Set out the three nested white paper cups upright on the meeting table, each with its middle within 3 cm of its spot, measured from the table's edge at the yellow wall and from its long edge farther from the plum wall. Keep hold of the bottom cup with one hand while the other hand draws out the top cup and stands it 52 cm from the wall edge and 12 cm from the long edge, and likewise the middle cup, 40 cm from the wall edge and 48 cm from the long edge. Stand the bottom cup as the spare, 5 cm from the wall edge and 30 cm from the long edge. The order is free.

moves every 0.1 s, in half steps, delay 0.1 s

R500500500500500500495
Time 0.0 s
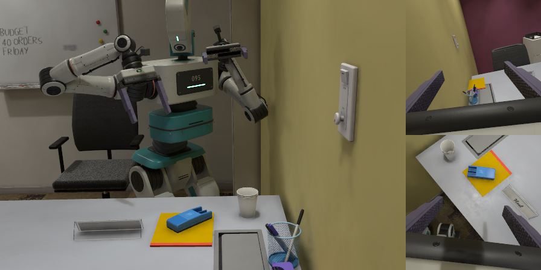C515 R456576597532590470424505436128e366545623 L521529616500507400400509500128e555592682

R507506496500498500500 L499504498501502502500
R521514489499494498486 L497512495504504507496e507500506
R538526481497490497500 L494524492509506513500e514500508
R555538473495488495487 L492532490514510516496e518500511
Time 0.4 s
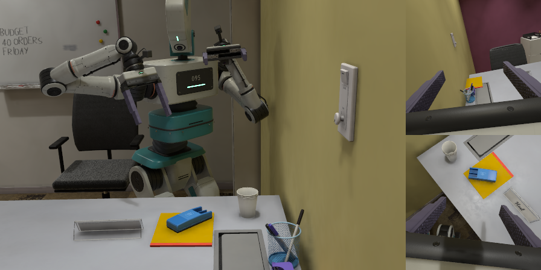C515 R459578595533590470426506433114e366545622 L520531615498509400400506503124e556592682

R567546466495484495500 L491538487517512521500e517504513
R576550462494482492487 L489542487518514525497e516508517
R583556459492482492500 L485546486520514526500e516512517
R587556458492480492487 L496550484520514526495e519512521
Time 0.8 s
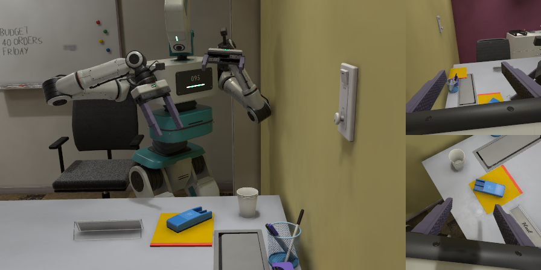C515 R471587589540587472434506426088e374552610 L517538613488519403401491511117e559593685

R591554459491480494500 L508560484522512526500e516524525
R494486515501504504500 L511498507498500501500
L514502503500500502500
hold
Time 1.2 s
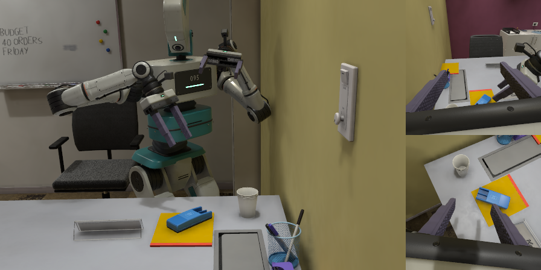C515 R478592585544586472438506421075e380559603 L513541612481523405403483515112e560593686

R508502500 L515504498
hold
L513504499
Le486508497
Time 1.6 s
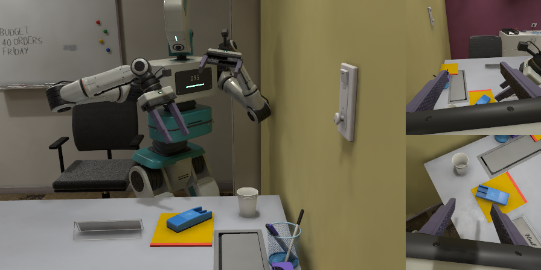C515 R478592586543586473438506422075e378557605 L513541612481523405403483515112e559593686

Le477512492
R500500498 Le477510492
hold
hold
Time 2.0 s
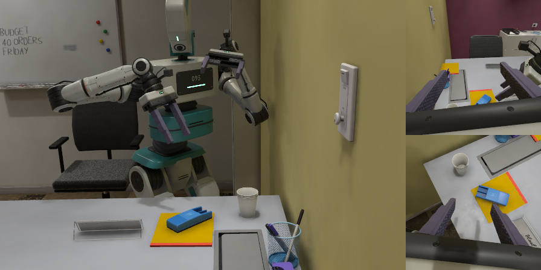C515 R479592586543586473438506422075e378557605 L515542612481523405403483515112e556595684

hold
hold
R512508495499498498497 L483534502498508510500e516536535
R526518486497494497491 L468570502495516519497e507582568
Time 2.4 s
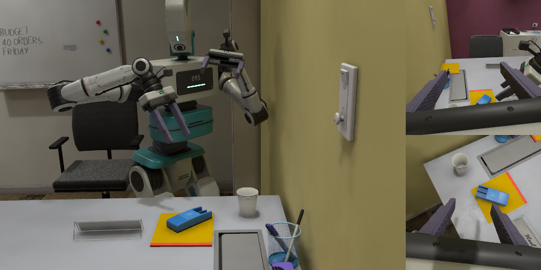C515 R479592585543586472438506422075e378557605 L514542612480523405403482516112e556595684

R540530479497490497500 L462590505494520525500e481612590
R552538474497488495491 L457594506493522527500e463614604
R564544467495486495500 L457598506493522529500e458602615
R572548463493482494492 L459598506491522529497
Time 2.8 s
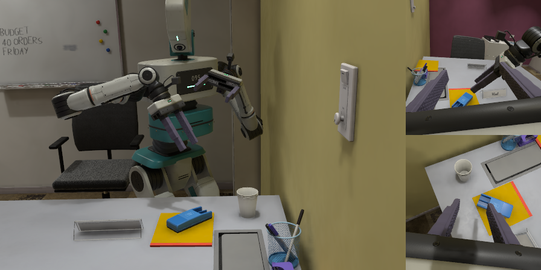C515 R489599580548584474445506417057e383563601 L506562613463513408412465531109e553616703

R574550461494482492500 L464598503489518526500
R574552461494482492492 L470598503490516522500
R574552461492482492500 L488598497487508517500
R574552461492482492491 L510596492483498510496
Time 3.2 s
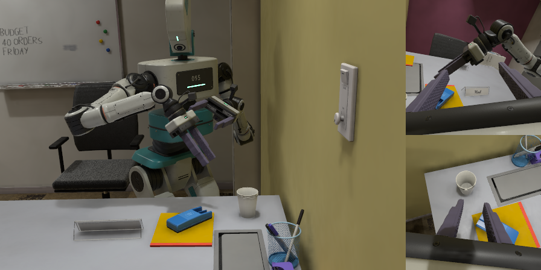C515 R505611572555581478458505410041e395576595 L498584614450498414424453545106e546630728

R574552461492482492500 L532584488482484499500
R572550461494484492494 L552570482484474492500
R565542465493486494500 L558550482485472488500
R555536471493488494500 L560536482487470484496
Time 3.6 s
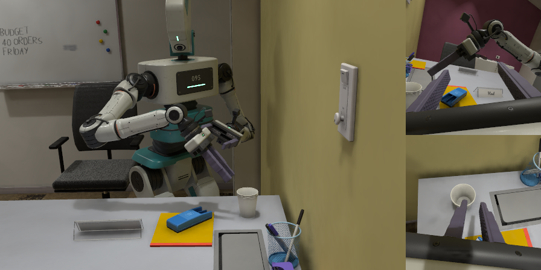C515 R519621565561577482469503405026e407586593 L505600611459488410420458542102e548631742

R540526479495490495500 L561530479493470480500
R524516486497494497500 L563534473498472477500
R513506491499498498500 L562540466504476476500
R505502497499500498497 L557544463515482475496
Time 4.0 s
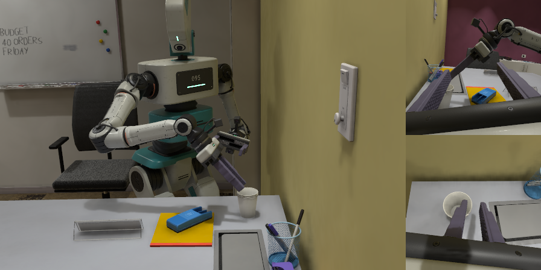C515 R529627560565575485477500403026e415591593 L520609605479487403406475523098e542633744

L545546460522490477500e472506464
R498500500500500500500 L535544460528496478500e491500454
L526540461532500481500e501496447
L519536466533504486497e511490443
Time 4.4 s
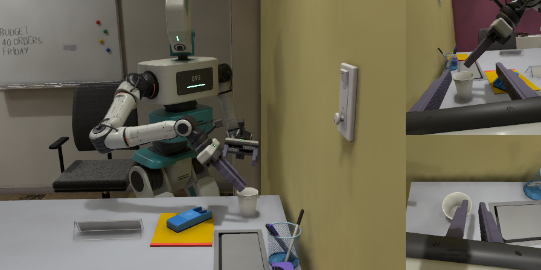C515 R529627560565574484477500403023e415591593 L529619597484507401402489515094e538634737

L514534469535506486500e519484441
L512534470535508486500e527478437
L512532470534508488500
L514532471534508488500
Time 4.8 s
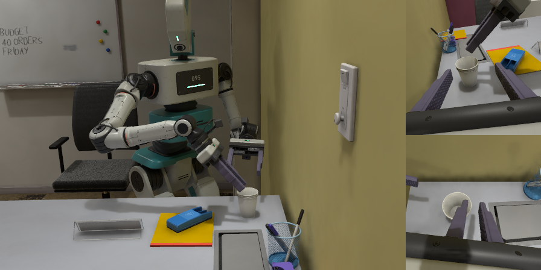C515 R529627560565574484477500403023e415591593 L532627589482533408402496518091e542631724

L511528474530506489500
L509524480525506490497
L508516486518504492500
L506510491514502495500
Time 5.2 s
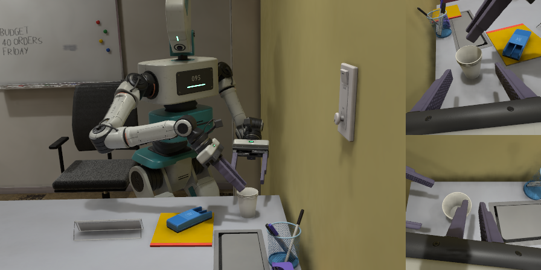C515 R529627560565574484477500403023e415591593 L535632584481553418402499522091e547624711

L503506497
hold
hold
hold
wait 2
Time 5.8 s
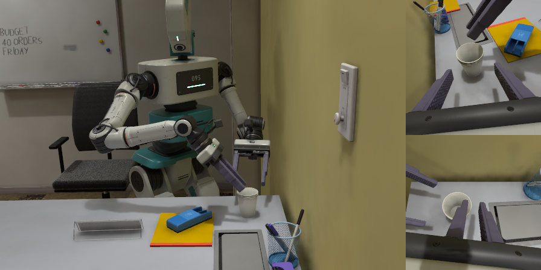C515 R529627560565574484477500403023e415591593 L535633583481557420403500523088e549622707

R513508499500500500497 L499512489
R523516500500498500496 L496526476500500498496
R521518499 L495538464
R513518499 L494544459500500500493
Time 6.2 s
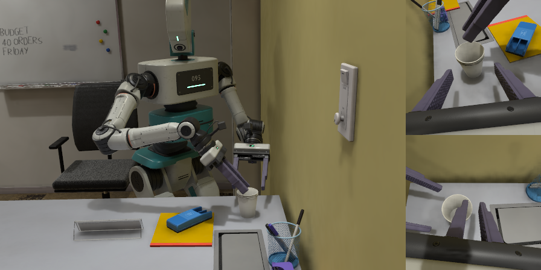C515 R532630560565574485478500403023e417592593 L535637580482558420403500523085e548621706

R506518500 L493542461
R502518499 L495536464500500500494
L496528468
L493522471500500500495
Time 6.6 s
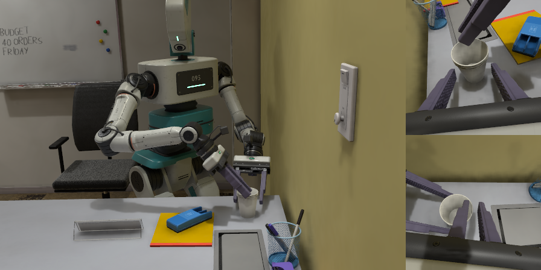C515 R533633559565574485477500403019e419594593 L534646571481558421403500523075e545618700

R500500502 L494518476
L495512478
hold
L499502498
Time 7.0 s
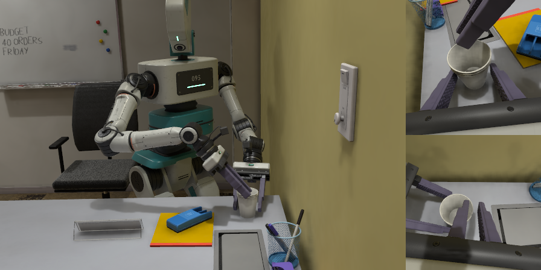C515 R533633559565574485477500403019e419594593 L532650566481558421403500523070e543615695

hold
L500500500500500500486
hold
hold
hold
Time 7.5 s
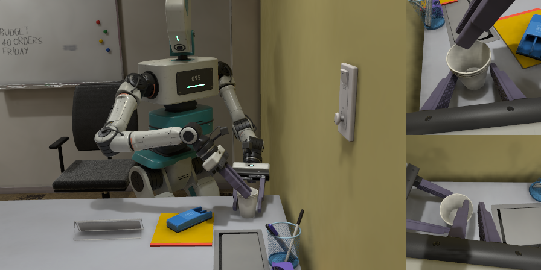C515 R533633559565574485477500403019e419594593 L532650566481558421403500523068e543615695

hold
hold
R500500500500500500481 L500500500500500500496
hold
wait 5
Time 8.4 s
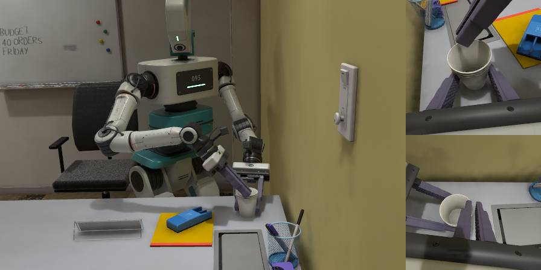C515 R533633559565574485477500403002e419594593 L532650566481558421403500523059e543615695

hold
hold
R500498498
R500494498
R500492498 L502500500
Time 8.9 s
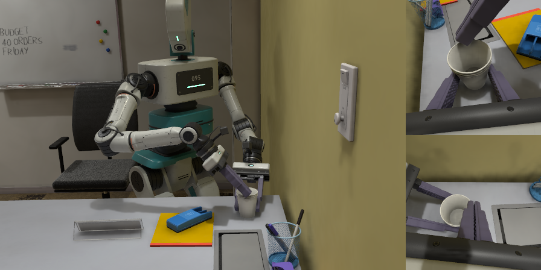C515 R533633559565574485477501403001e419594593 L532650566481558421403500523058e543615695

R500486498
R500480498
R499470498
R499458496
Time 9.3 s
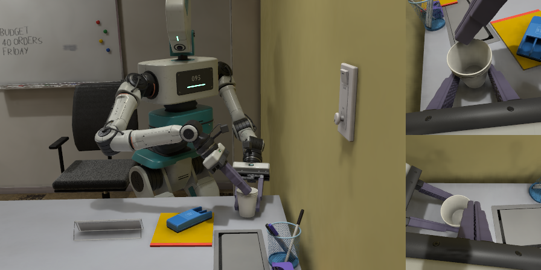C515 R534631560565574486478501403001e419593593 L532649566481557420403500523059e543615694

R499448498
R500438500
R500438502
R500444500 L500500500500500500496
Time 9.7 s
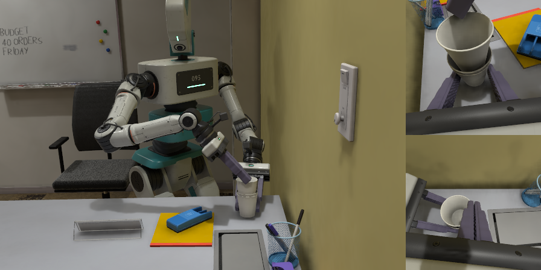C515 R533620559565574485477500403001e420589591 L532650566481558421403500523057e543615695

R500460500 L500500500500500500509
R500482500
hold
hold
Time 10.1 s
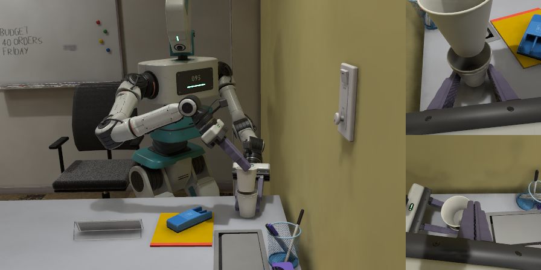C515 R533611559565574485477500403001e421586589 L532650566481558421403500523056e543615695

L500500500500500500490
L500500500500500500509
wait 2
R487484503
R472470505
R442478508502502500500
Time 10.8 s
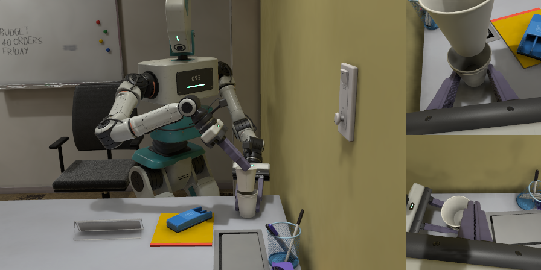C515 R532610559565574485477500403001e420586589 L532650566481558421403500523057e543615695

R416500512504502499500
R401512514504502499500
R397512515504502499500
R397512515506502500500
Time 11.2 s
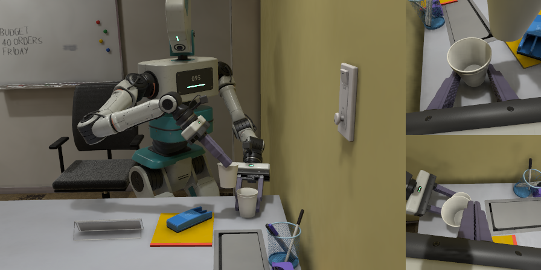C515 R516609562565574485476502403001e403581593 L532650566481558421403500523057e543615695

R395514516507502498500
R395514516506502500500
R397514517506502500500e427350566
R397514515504502499500e451364570
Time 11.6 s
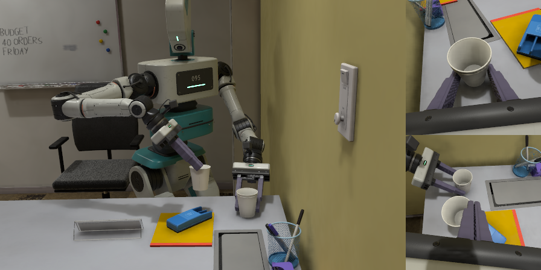C515 R492611565566574487474506404001e379560604 L532650566481558421403500523057e543615695

R394510512504504499500
R393510514506504500500
R395512514506502500500
R397514515504500499500
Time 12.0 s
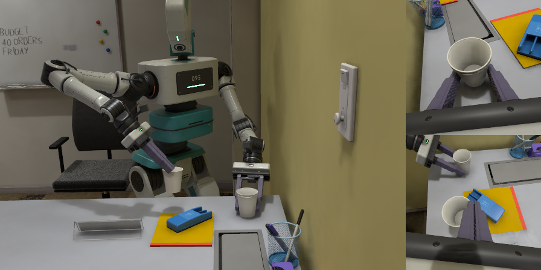C515 R469614568566574487471509405001e369537620 L532650566481558421403500523057e543615695

R397516517504500499500
R398520517506502500500
R403528516
R423548511504500501500
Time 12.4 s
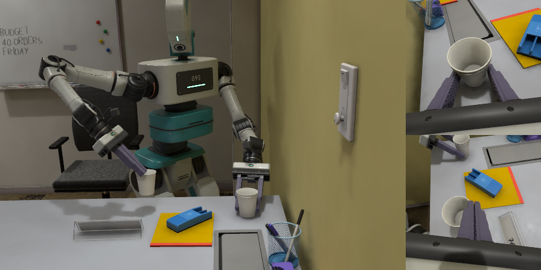C515 R446617572567573488469513406001e363535635 L532650566481558421403500523057e543615695

R449566507504500501500
R474568504
R491556502
R500540500
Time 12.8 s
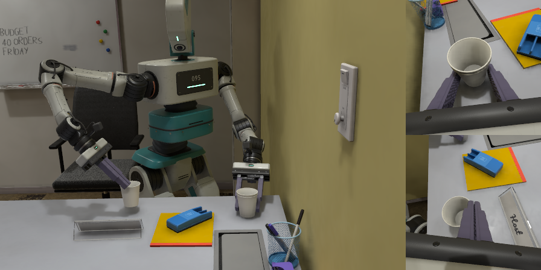C515 R434630574568573490469515406001e360540637 L532650566481558421403500523057e543615695

R500526500
R500512500
hold
hold
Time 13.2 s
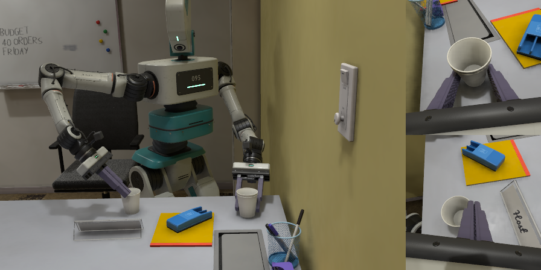C515 R434636574567573489469515406001e361542635 L532650566481558421403500523057e543615695

R500502500500500500517 L500500500500500500504
hold
hold
hold
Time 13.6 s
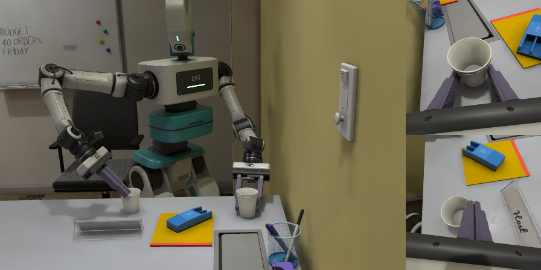C515 R434636574567573489469515406005e361542635 L532650566481558421403500523056e543615695

hold
hold
R502496500
R502482500
R502464499
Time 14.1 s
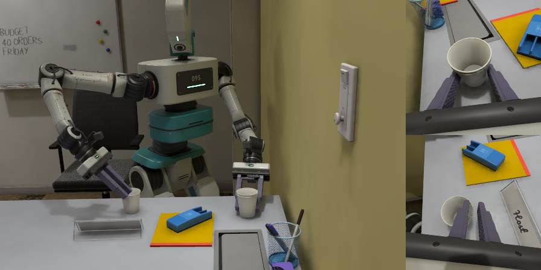C515 R434636574567573489469515406018e361542635 L532650566481558421403500523056e543615695

R509442498502500500503
R521432497500500500500
R553448493498498500500
R584472488496498499500
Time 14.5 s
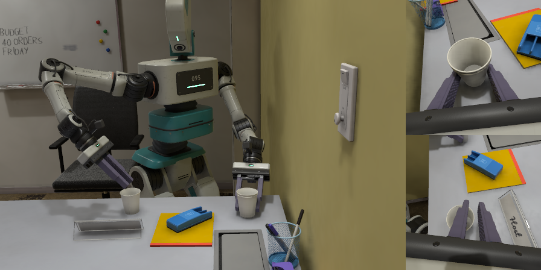C515 R437624573567574489469515406021e361537638 L532650566481558421403500523056e543615695

R599490484495498497500
R601496485495498497500
R601496485495498497500
R601498485492498498500e529528437
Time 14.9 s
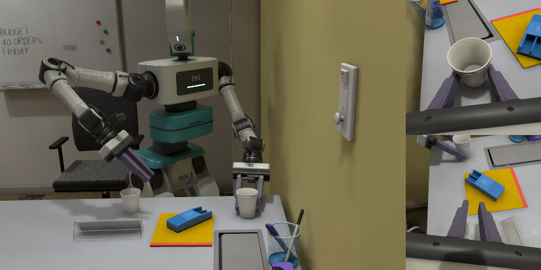C515 R457621570568573489471512405021e365537627 L532650566481558421403500523056e543615695

R601498485492498498500
R601498487495498497500
R599500486495498497500
R599498484495498497500
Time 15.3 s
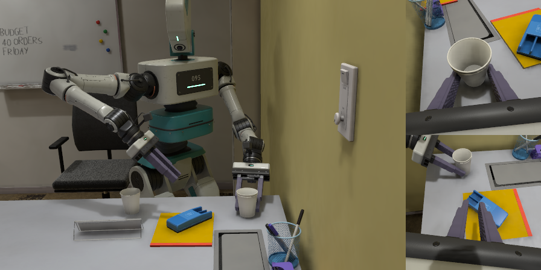C515 R479620567569571487473508404021e373546613 L532650566481558421403500523056e543615695

R600498482495500497500
R600498482494500499500
R600498482494500499500
R600498482492498498500
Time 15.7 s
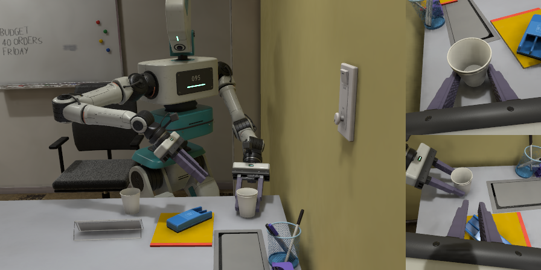C515 R501620564571569486475506403021e384569601 L532650566481558421403500523056e543615695

R601500485492498498500e591564468
R599502486494498499497
R585518489494498499497
R567536490
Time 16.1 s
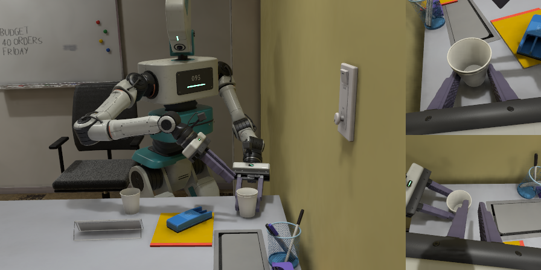C515 R523620560572568484476502403021e404585594 L532650566481558421403500523056e543615695

R536546495
R511548499
R498538500
R498524500
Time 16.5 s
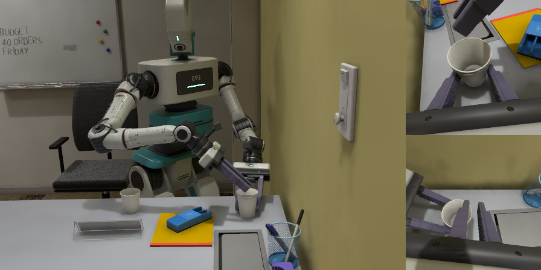C515 R533629559572567483477500403018e413592593 L532650566481558421403500523056e543615695

R498512500
hold
hold
R500500500
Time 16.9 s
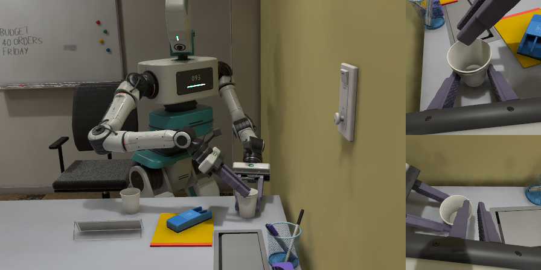C515 R533632559572567483477500403018e413593594 L532650566481558421403500523056e543615695

hold
R500502500
R500504500
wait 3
R500500500500500500482
hold
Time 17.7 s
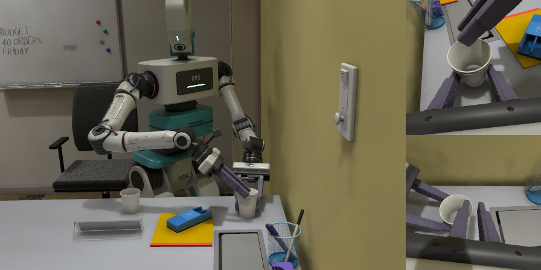C515 R533633559572567483477500403018e413593594 L532650566481558421403500523056e543615695

hold
hold
hold
R500498500
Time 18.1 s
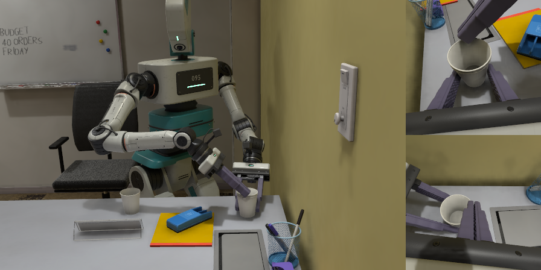C515 R533633559572567483477500403001e413593594 L532650566481558420403500523056e543615695

R500496500
hold
R500494498
R500492498
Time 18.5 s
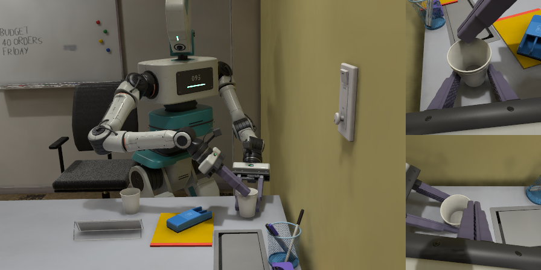C515 R533632559572567483477501403001e413593594 L532650566481558420403500523056e543615695

R500490500
R500488500
R499480498
R499468498
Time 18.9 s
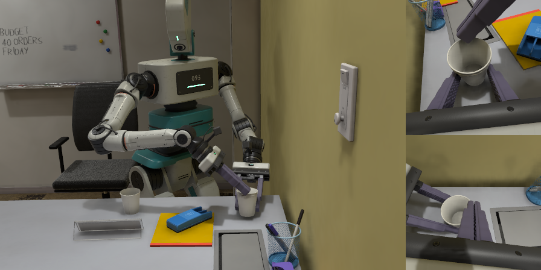C515 R533631559572568483477501403001e413592594 L532649566481557420403500523056e543615695

R500456498
R500446500 L501506502502500500508
R499444504 L500500500500500500500
R499456504
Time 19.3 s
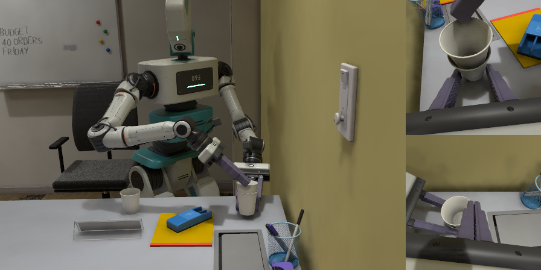C515 R533622559572567483477500403001e413589592 L532650566481558421403500523052e543615695

hold
hold
R502502500
hold
